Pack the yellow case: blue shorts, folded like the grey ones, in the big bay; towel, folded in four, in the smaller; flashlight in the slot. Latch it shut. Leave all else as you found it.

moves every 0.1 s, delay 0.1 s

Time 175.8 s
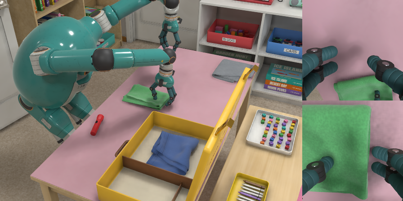C535 R512739588489599506587512452050t500466645i512533646m488533646e454664547 L523700646499600500571500429039t500528646i512472647m488473646e503655717

R499503500
R499503501
R500504500
hold
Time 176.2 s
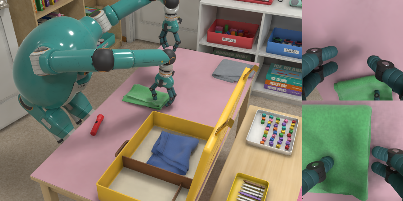C535 R511740588489599506587512452050t500466645i512533646m488533646e454664547 L523700646499600500571500429039t500528646i512472647m488473646e503655717

R500502500
R499503501
hold
R500503500
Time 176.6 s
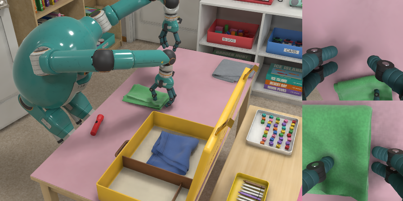C535 R511741588489599506587512452049t500467645i512533646m488533646e455664547 L523700646499600500571500429039t500528646i512472647m488473646e503655717

Rt500498501
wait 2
Rt500504500i500496500m500495500
Rt500505500
Rt500505500i500495500m500495500
R500503500t500505500i500496500m500495500
